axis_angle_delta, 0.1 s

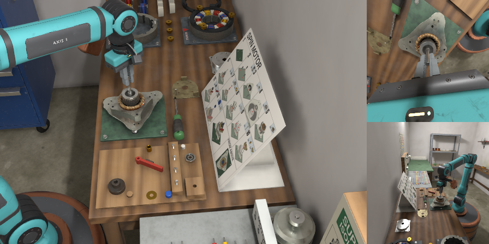R 516 120 958, 0 0 -100, -94 -34 0, 9. Camera 233 -841 1801, 30 62 -73, 89 -46 -1

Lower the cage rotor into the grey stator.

position: 0.0 0.0 0.0; gripper: 0.0
